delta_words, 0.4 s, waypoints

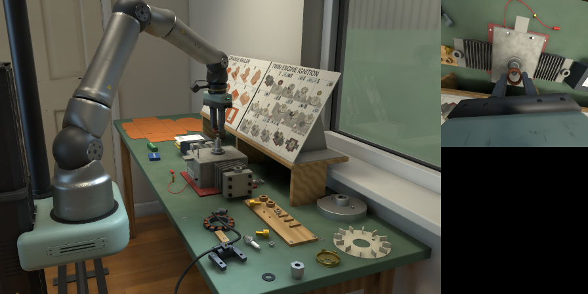R -12 338 1365, 0 100 0, -59 0 80, 33. Base. Camera 539, 0 29 96, 100 0 0

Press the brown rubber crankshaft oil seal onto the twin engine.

R down 42 tipaway 0 close 1 B500500500
